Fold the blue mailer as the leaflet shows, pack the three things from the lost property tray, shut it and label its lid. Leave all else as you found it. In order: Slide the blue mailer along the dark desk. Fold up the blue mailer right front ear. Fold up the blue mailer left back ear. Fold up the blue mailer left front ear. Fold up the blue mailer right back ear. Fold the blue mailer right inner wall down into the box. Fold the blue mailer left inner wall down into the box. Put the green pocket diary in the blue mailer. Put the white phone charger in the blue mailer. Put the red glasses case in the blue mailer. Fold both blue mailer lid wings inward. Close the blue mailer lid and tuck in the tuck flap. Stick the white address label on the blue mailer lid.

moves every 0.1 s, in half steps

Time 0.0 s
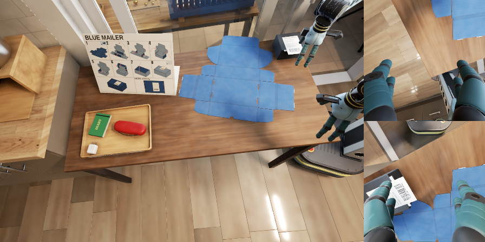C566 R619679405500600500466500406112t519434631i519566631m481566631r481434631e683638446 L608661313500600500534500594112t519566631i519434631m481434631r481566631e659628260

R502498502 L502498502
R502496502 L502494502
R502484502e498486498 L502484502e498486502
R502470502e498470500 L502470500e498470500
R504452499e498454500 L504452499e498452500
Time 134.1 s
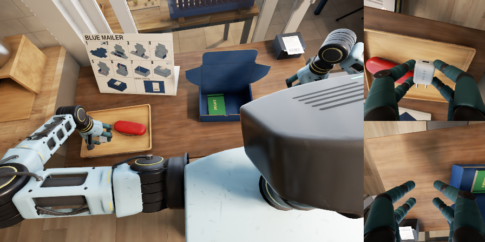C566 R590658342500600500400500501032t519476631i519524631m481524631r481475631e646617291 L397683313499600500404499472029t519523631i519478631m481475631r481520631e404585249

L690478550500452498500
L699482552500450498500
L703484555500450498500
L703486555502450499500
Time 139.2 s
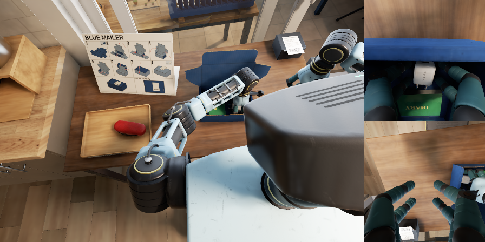C566 R591658342500600500400500501032t519476631i519524631m481524631r481475631e646617291 L543705353500600500499500400048t519533631i519469631m481467631r481531631e480643309

Li500498500
hold
hold
L499436498t500512500i500488500m500488500r500512500e488480518
L495380497t500515500i500484500m500485500r500516500e479466528
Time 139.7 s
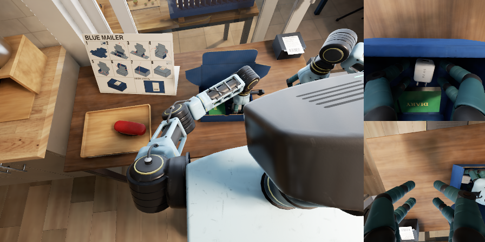C566 R591658342500600500400500501032t519476631i519524631m481524631r481475631e646617291 L543700353500600500499500400059t519538631i519463631m481463631r481537631e480642309

L475362494500502500500e460466530
L445386487i500492500
L392420479500506502500
L340442471500506502500e351494486
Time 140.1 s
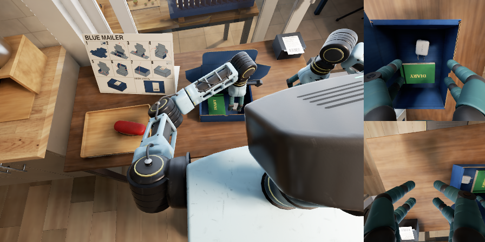C566 R591658342500600500400500501032t519476631i519524631m481524631r481475631e646617291 L532682351500600501497501400079t519548631i519452631m481452631r481548631e469638313

L309464466498508501500e322484469
L299476462498508501500e319476448
L306488461498508501500e335474431
L314494461498508501500e351468416
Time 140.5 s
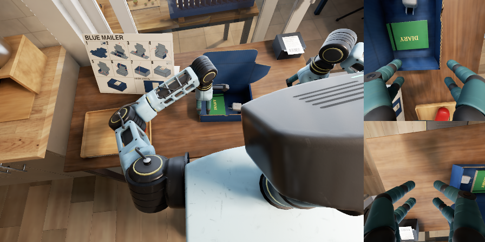C566 R590658342500600500400500501032t519476631i519524631m481524631r481475631e646617291 L499678345501600501492501400079t519548631i519452631m481452631r481548631e439636305

L320498462498508501500
L321498465498508501500
L317502464498508501500
L312506462498508501500
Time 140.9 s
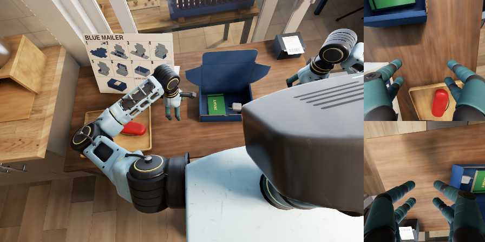C566 R591658342500600500400500501032t519476631i519524631m481524631r481475631e646617291 L469678339501600500487501401079t519548631i519452631m481452631r481548631e416628287

L306510461500510502500
L301514462499510504500
L307516463499510504500
L317518466500508502500
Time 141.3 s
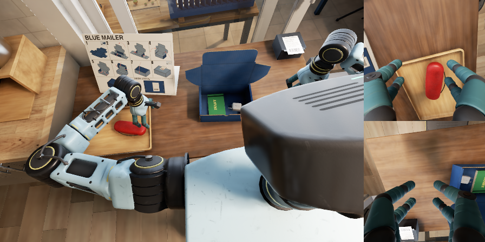C566 R590658341500600500400500501032t519476631i519524631m481524631r481475631e646617291 L436681333500600500482500402079t519548631i519452631m481452631r481548631e404611267

L337516468500506502500
L363514472500506502500
L410508481
hold
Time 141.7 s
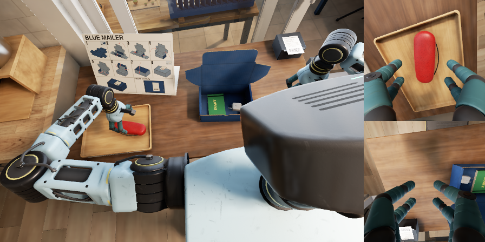C566 R590658342500600500400500501032t519476631i519524631m481524631r481475631e646617291 L414683329500600500479500402079t519548631i519452631m481452631r481548631e402601259

L487500495
hold
hold
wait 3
L504498499
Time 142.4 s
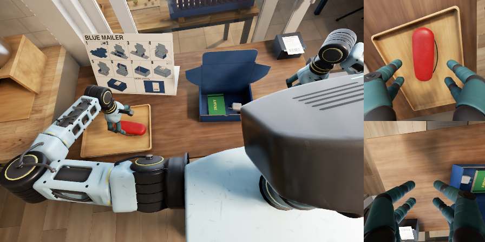C566 R590658342500600500400500501032t519476631i519524631m481524631r481475631e646617291 L413684329500600500479500402079t519548631i519452631m481452631r481548631e402600259

hold
hold
hold
hold
L501526496500498500500t500504500i500496500m500496500r500504500
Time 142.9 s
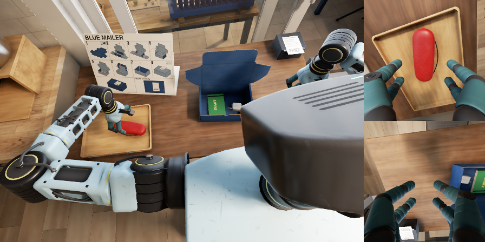C566 R590658342500600500400500501032t519476631i519524631m481524631r481475631e646617291 L414683329500600500479500402079t519548631i519452631m481452631r481548631e402600259

L500552498500496500500
L502570499i500496500
L502568499
L502560499502498500500
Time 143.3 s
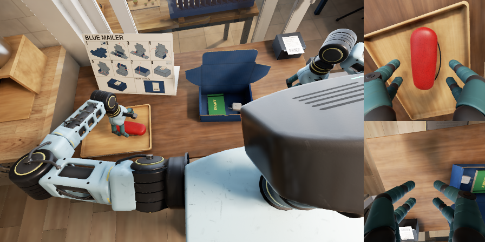C566 R590658342500600500400500501032t519476631i519524631m481524631r481475631e646617291 L414693329500600499480499402087t519551631i519449631m481449631r481551631e403605261

L500548498
L502538499
L500530498
L500518498
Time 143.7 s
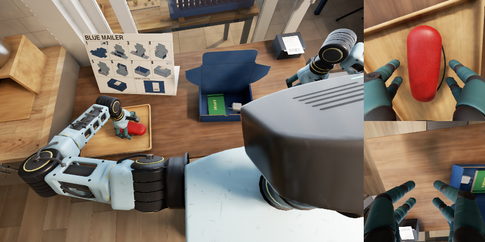C566 R590658342500600500400500501032t519476631i519524631m481524631r481475631e646617291 L414701329500600500481500402087t519551631i519448631m481449631r481552631e403609263

L500508498
hold
hold
hold
Lt500494500i500505500m500505500r500495500
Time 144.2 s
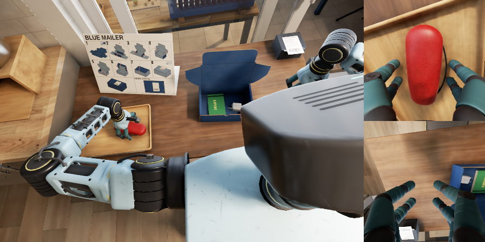C566 R590658342500600500400500501032t519476631i519524631m481524631r481475631e646617291 L414702329500600500481500402087t519551631i519448631m481449631r481552631e403610263

hold
Lt500494500m500505500
Lt500494500i500505500m500505500r500495500
Lt500494500i500505500m500505500r500495500
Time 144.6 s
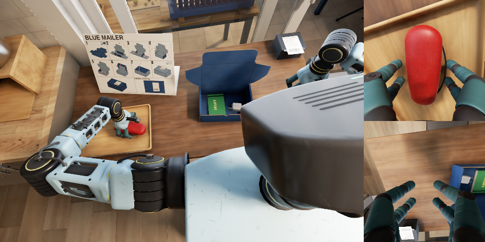C566 R590658342500600500400500501032t519476631i519524631m481524631r481475631e646617291 L414702329500600500481500402076t519545631i519453631m481454631r481547631e403610263

Lt500494500i500505500m500505500r500495500
Lt500494500i500505500m500505500r500495500
Lt500499500i500505500m500505500r500495500
Li500499500m500501500r500495500
Lt500498500i500503500m500503500r500498500
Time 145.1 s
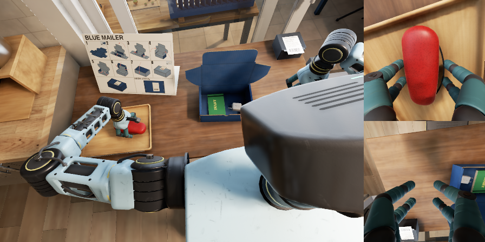C566 R590658342500600500400500501032t519476631i519524631m481524631r481475631e646617291 L414702329500600500481500402068t519541631i519457631m481458631r481542631e403610263

Lt500492500i500509500m500509500r500491500
Lt500488499i500517499m500517499r500485499
Lt500487498i500519498m500519498r500482498
Lt500489499
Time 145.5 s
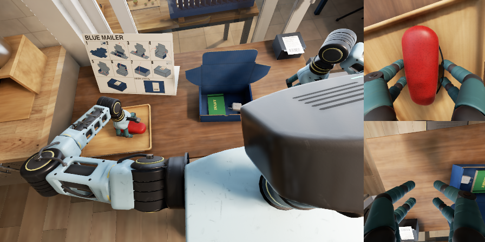C566 R590658342500600500400500501032t519476631i519524631m481524631r481475631e646617291 L414702329500600500481500402063t519537631i519458631m481459631r481539631e403610263

hold
hold
L502454499
L510412500500504500500
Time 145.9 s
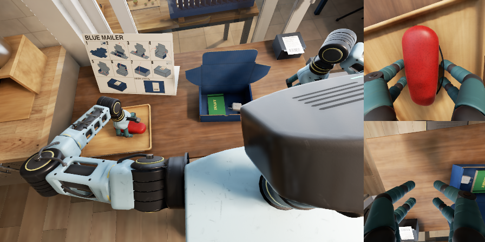C566 R590658342500600500400500501032t519476631i519524631m481524631r481475631e646617291 L414701329500600500481500402061t519537631i519459631m481460631r481538631e403609263

L534396506500520500500
L565410511500540500500
L606428522498566500500
L638440532498586500500
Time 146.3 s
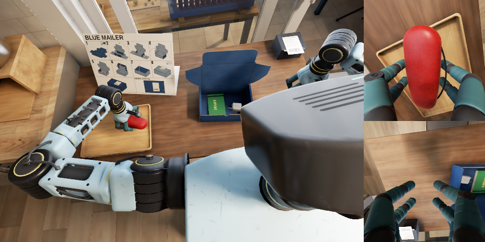C566 R590658341500600500400500501032t519476631i519524631m481524631r481475631e646617291 L423685331500600500462500407056t519534630i519461631m481462631r481535631e403605262

L667450541498604500500
L683458543500614500500e541594598
L691468544500616500500e561594617
L689476542500612500500
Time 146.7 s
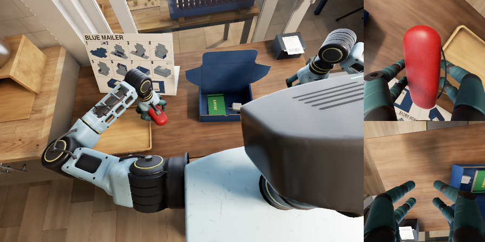C566 R590658342500600500400500501032t519476631i519524631m481524631r481475631e646617291 L452678339499600500414499448056t519534630i519461631m481462631r481535631e408620276

L680484540500604500500
L668490537500596498500
L660496535500592498500
L654498534500592498500
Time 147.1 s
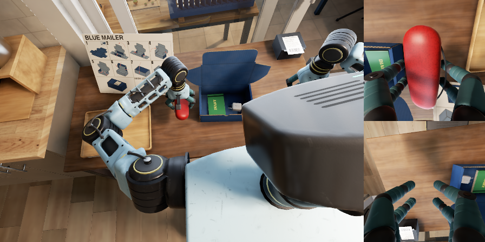C566 R591658342500600500400500501032t519476631i519524631m481524631r481475631e646617291 L482676346499600499400499505056t519534630i519461631m481462631r481535631e425630296

L654500534500594498500
L654502534500594498500
L652514533500592498500
L643524531502586499500
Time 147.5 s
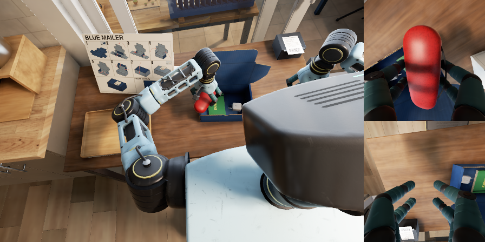C566 R591658342500600500400500501032t519476631i519524631m481524631r481475631e646617291 L508677352499600499418500557056t519534630i519461631m481462631r481535630e445631311

L598522521502560499500
L549514509502532499500
L514504501
hold
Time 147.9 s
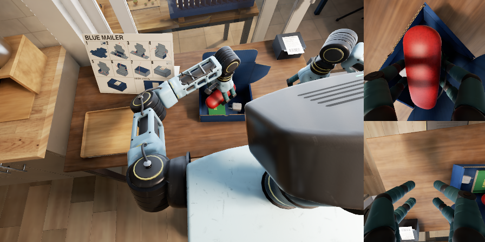C566 R591658342500600500400500501032t519476631i519524631m481524631r481475631e646617291 L521680355498600500437499577056t519534630i519461631m481462631r481535630e456631315

hold
hold
L498500500500500498500
L499504498
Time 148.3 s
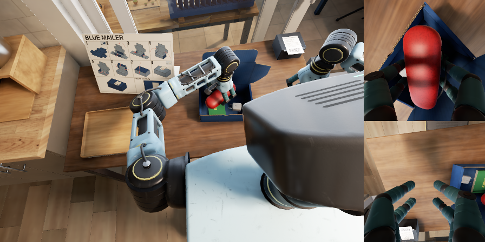C566 R591658342500600500400500501032t519476631i519524631m481524631r481475631e646617291 L521680355499600500437499577056t519534630i519461631m481462631r481535630e456631315

L497524497
L497548497
L496568499
L497576497
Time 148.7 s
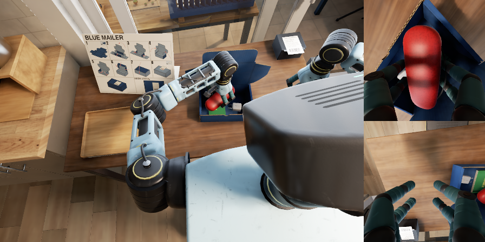C566 R591658342500600500400500501032t519476631i519524631m481524631r481475631e646617291 L521687355500600500437500577056t519534630i519461631m481462631r481535630e456633314

L497570497
L497558497
L499542498
L499528498
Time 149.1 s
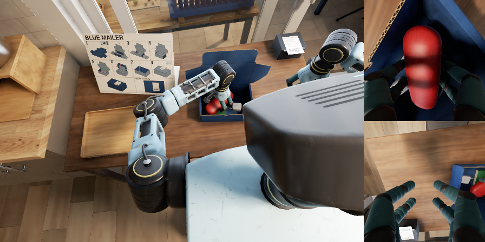C566 R591658342500600500400500501032t519476631i519524631m481524631r481475631e646617291 L521698355500600500437500577056t519534630i519461631m481462631r481535630e458637312

L499516498
hold
hold
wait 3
L497498497
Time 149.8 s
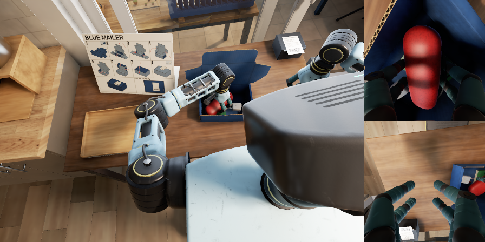C566 R591658342500600500400500501032t519476631i519524631m481524631r481475631e646617291 L521700355500600500437500577056t519534630i519461631m481462631r481535630e458638311

L494498499
hold
Lm500515498r500489499
L499498498
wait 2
Lt500497500i500508500m500508500r500494500
Lt500499500i500499500m500499500r500499500
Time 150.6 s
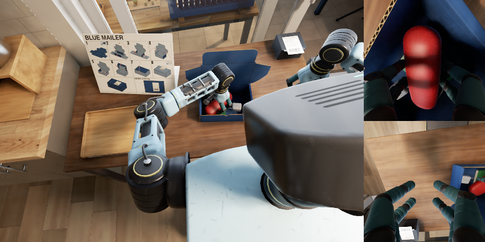C566 R591658342500600500400500501032t519476631i519524631m481524631r481475631e646617291 L520700355500600500437500577058t519534631i519460631m481461631r481536631e457638311

Lt500502500i500498500m500498500r500502500
Lt500504500i500496500m500496500r500504500
Lt500511500i500493500m500493500r500509500
Lt500511500i500493500m500493500r500509500
Lt500507500i500496500m500496500r500506500
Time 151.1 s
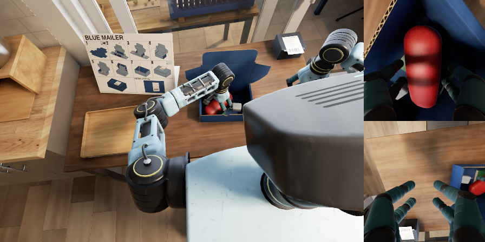C566 R591658342500600500400500501032t519476631i519524631m481524631r481475631e646617291 L520700355500600500437500577073t519543631i519454631m481455631r481543631e457638311

Lt500502500i500501500m500501500r500502500
Li500503500m500502500
hold
Lt499499500
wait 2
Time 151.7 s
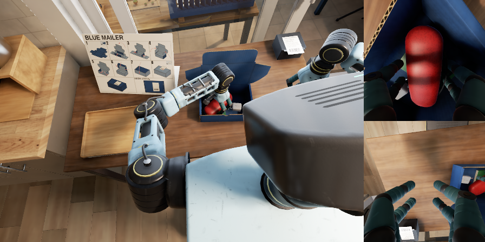C566 R591658342500600500400500501032t519476631i519524631m481524631r481475631e646617291 L520700355500600500437500577074t518545631i519455631m481455631r481545631e457638311

R494500507505488505500 L499452498
R490500518512474511500 L499404498
R485502529521460517500 L494370499500506498500e478452524
R482502533524450520500 L484362500501516496500
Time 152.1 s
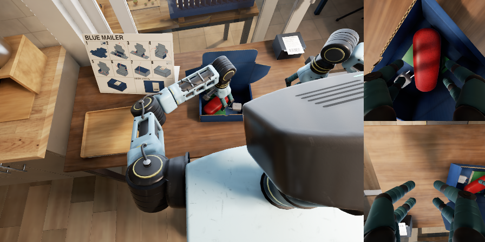C566 R589658345494600505401495489032t519476631i519524631m481524631r481475631e647617290 L520688355500600501437500578073t518545631i519455631m481455631r481545631e455634313

R481504539529442523500 L458360505502538492500
R480502541531436526500 L432362511505562487500
R479504544534432529500 L404370517506582483500
R479504546536428529500 L389380519506588481500
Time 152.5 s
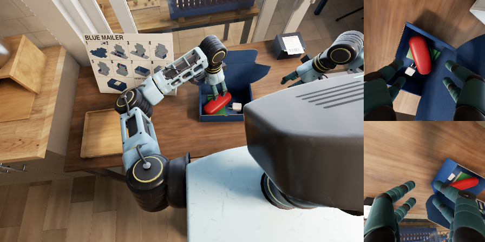C566 R586659352476596516413486453032t519476631i519524631m481524631r481475631e649617286 L511665357507600502463501593073t518545631i519455631m481455631r481545631e444624314

R478504548538426531500e505504487 L383402524506576483500
R480506549536426531500 L389426534505558487500
R482506549536430529500 L408452567502534492500
R483506547534434529500 L433470595501516496500
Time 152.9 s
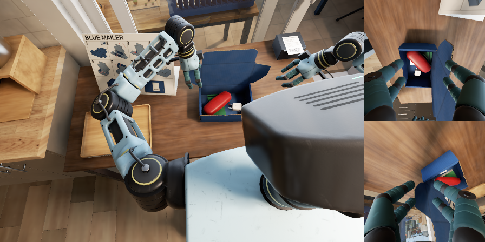C566 R582660360452585519444486418032t519476631i519524631m481524631r481475631e649619285 L493651363517599501500499600073t518545631i519455631m481455631r481545631e433618310

R483506545531440526500 L461486581
R484504542527444525500
R484504533524452520500
R484502525521460517500 L498498500
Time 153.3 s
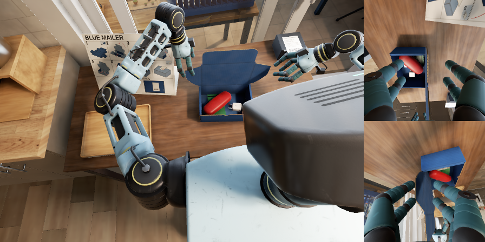C566 R579661368434574512477495403032t519476631i519524631m481524631r481475631e644624290 L488649374517598500503500600073t518545631i519455631m481455631r481545631e436615313

R489500514514476509500
R494500507509488506500
hold
hold
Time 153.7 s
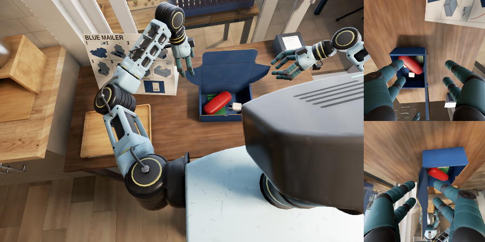C566 R577661370429570509488501401032t519476631i519524631m481524631r481475631e642627293 L488649374517599500502499600073t518545631i519455631m481455631r481545631e436615313

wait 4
R499498498
hold
hold
R492504506498494500500t500505500i500495500m500495500r500506500 L499500498t500494500i500505500m500505500r500494500
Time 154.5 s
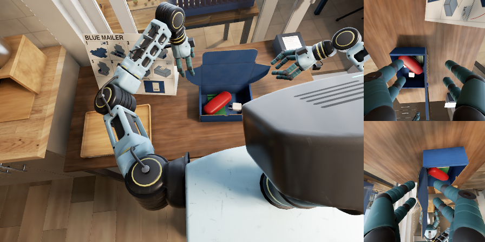C566 R577661370429570509488501401032t519476631i519524631m481524631r481475631e642627293 L488649374517599501502499600073t518545631i519455631m481455631r481545631e436615313

R485512513496488499500 L498502500500498500500
R478518513496488499500t500505500i500495500m500495500r500506500 Lt500494500i500505500
R477520511498490500500t500505500i500495500m500495500r500506500 L500502500498496500500t500494500i500505500m500505500r500495500
R476522505t500505500i500495500m500495500r500506500 L500502498t500495500i500505500m500505500r500495500
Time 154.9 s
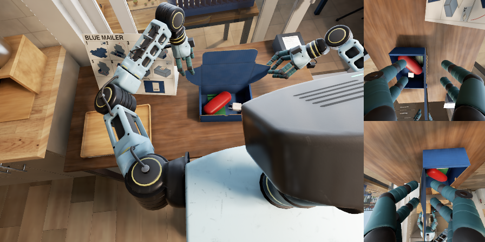C566 R574664373429570503495499400019t519483631i519518631m481518631r481483632e637628297 L488650374517599500501500600059t518537631i519461631m481461631r481539631e436615313

R477520501t500505500i500495500m500495500r500506500 Lt500495500i500505500m500505500r500495500
R478520499t500505500i500495500m500495500r500506500 L500502498500498500500t500495500i500505500m500505500r500495500
R478520499t500505500i500495500m500495500r500506500 L500502498498496500500t500495500i500505500m500505500r500495500
R480518497t500505500i500495500m500495500r500506500 L500502500t500495500i500505500m500505500r500495500
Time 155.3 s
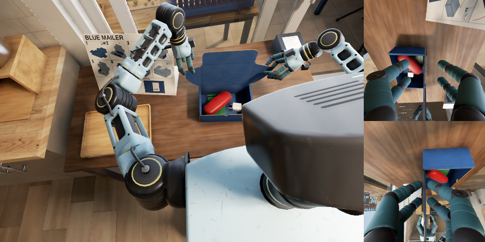C566 R570668373429570503495499400008t519489631i519512631m481512631r481489632e635630299 L488650374517598500499501600048t518531631i519466631m481466631r481533631e437615313

R482516496t500505500i500495500m500495500r500506499 L500502500t500495500i500505500m500505500r500495500
R486510497t500505500i500495500m500495500r500506499 L500504498t500495500i500505500m500505500r500495500
R493504496t500505500i500495500m500495500 L501510496t500496500i500505500m500505500r500495500
Rt500501500i500499500m500499500r500501500 L501518496t500496500i500505500m500505500r500495500
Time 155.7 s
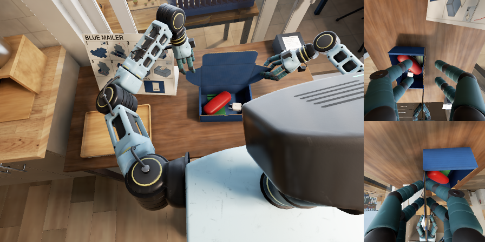C566 R569670373429570503495499400000t519493632i519509632m481509632r481493632e634631299 L489651374517598499499501600038t518525631i519472631m481471631r481528631e437616313

Rt500504498i500493497m500493497r500507497 L502524499t500496500i500505500m500505500r500495500
Rt500508495i500487493m500487493r500513493 L504528499t500496500i500505500m500506500r500495500
Rt500511494i500484491m500483491r500517491 L504530499t500496500i500505500m500506500r500495500
Rm500484492 L505530497t500496500i500505500m500506500r500495500
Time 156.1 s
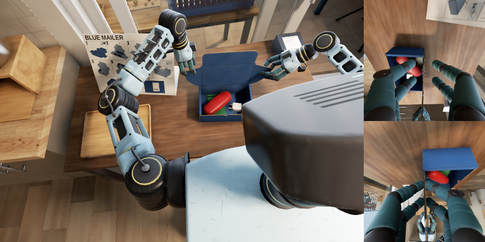C566 R569670373429570503495499400000t519494631i519507631m481508631r481494631e634631299 L489656374517598499499501600027t518521631i519477631m481478631r481523631e437618313

L503530497t500496500i500505500m500506500r500495500
L503526497t500496500i500505500m500506500r500495500
Ri500485493 L503522497t500496500i500505500m500506500r500496500
L503514497t500496500i500505500m500506500r500496500
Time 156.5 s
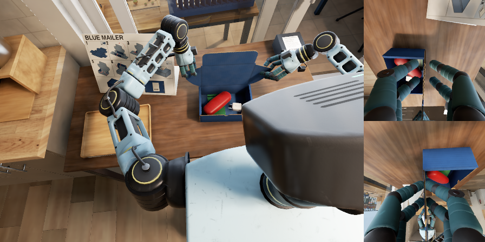C566 R569670373429570503495499400000t519494631i519507630m481508631r481494631e634631299 L490661374517598499499501600017t518516631i519483631m481484631r481517631e437620312

Lt500496500i500505500m500506500r500496500
Lt500496500i500505500m500506500r500496500
Lt500496500i500505500m500506500r500496500
Lt500496500i500505500m500506500r500496500
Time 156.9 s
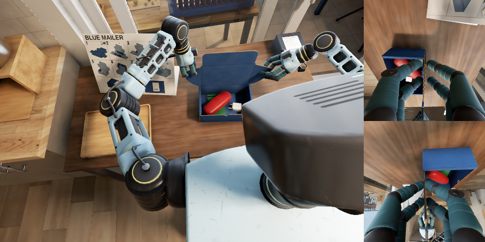C566 R569670373429570503495499400000t519494630i519508631m481508631r481494631e634631299 L490661374517598499499501600007t518511631i519488631m481491631r481513631e438620312

Lt500496500i500505500m500506500r500496500
Lt500496500i500505499m500501499r500496500
Lt500501500i500505500m500500499r500496500
L499500498500498502500i500504500r500496500
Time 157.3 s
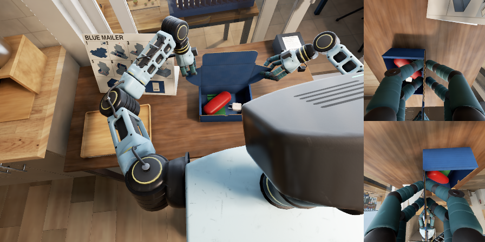C566 R569670373429570503495499400000t519494630i519508631m481508631r481494631e634631299 L490661374517598499499501600001t518510631i519493631m481491631r481509631e438620312

R499500496500504498500 L499500498500496500500t500499500i500501500m500503499r500499500
R497500487500518498500 L500500490502482500500t500493498i500505497m500509497r500495497
R495500478502536499500e541492456 L500500482502464500500t500489496i500511494m500514494r500489494
R493500468504554499500 L502500472504446501500t500488495i500515492m500517492r500485493
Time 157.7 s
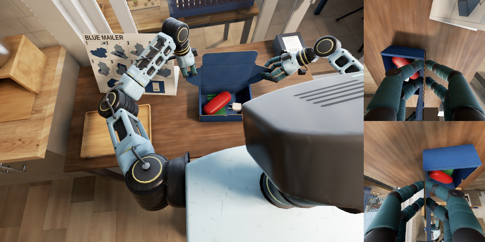C566 R568670371431571512482500402000t518494630i519507631m481508631r481494631e637631296 L490661373517599502486500599000t518508631i519494631m481493631r481507630e436621311

R491502461504564501500 L505498468504436499500r500486493
R487502458504568501500 L508498467505432497500
R483502459506568501500 L510500467507432497500r500487494
R479504458508568502500 L514502468507432497500e483508484
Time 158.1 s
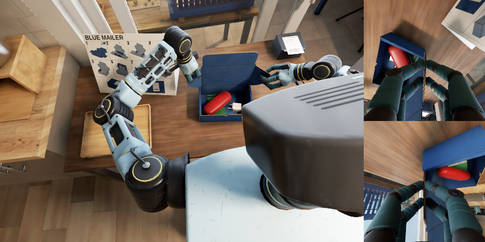C566 R567670366442570540446503416000t518493631i519507630m481508631r481494631e646627285 L492661368515598512449497586000t518508631i519494631m481493631r481507630e432623307

R473504459507568504500 L516502467507430496500
R470506460509568506500 L518502467507430496500
R469506466511570507500 L521504470510430494500
R466506470511570507500 L523504472510430494500
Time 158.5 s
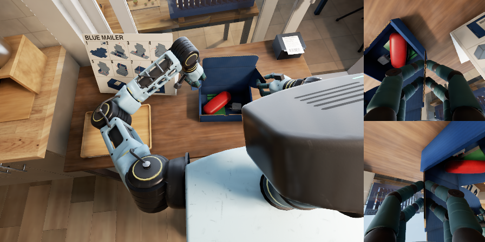C566 R563671360461566564417505444000t518493631i519507631m481507630r481494631e646631280 L495662363510597523419495558000t518508631i519494631m481493631r481507630e430625305

R465506475513572507500 L524504475510430492500
R464506479512572509500 L526504477511428490500
R463506483512574511500 L527504480511428490500
R462506487511574513500 L527506482511428488500
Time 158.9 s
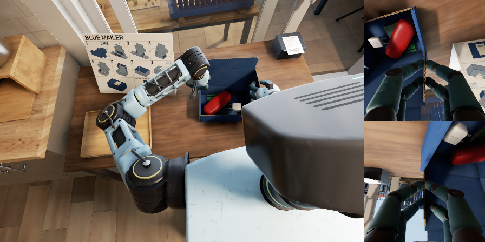C566 R557672357487560579402502482000t518493631i519507631m481507631r481494631e634648279 L499663359503595531402497520000t518508631i519494631m481493631r481507630e432629305

R464508488511570513500 L524506483511432488500
R470508487514556509500 L521508482512448491500
R479512485518538504500 L515510481516466493500
R488516481522522501500 L509514478524484495500
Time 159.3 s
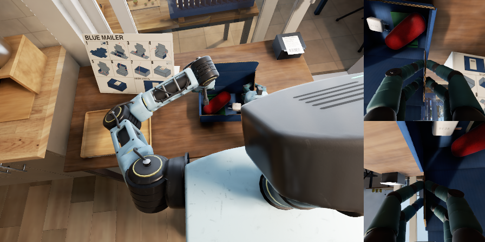C566 R553673356509553584401497513000t518493631i519507631m481508631r481494631e617659279 L502665357498592539400502491000t518508631i519494630m481493631r481507630e436633305

R495520478527508500500 L504518472527496498500
R501522480529500499500 L499522471531502499500
R503524480531492497500 L497522470531504501500
R506524483530488495500 L494524472530510503500
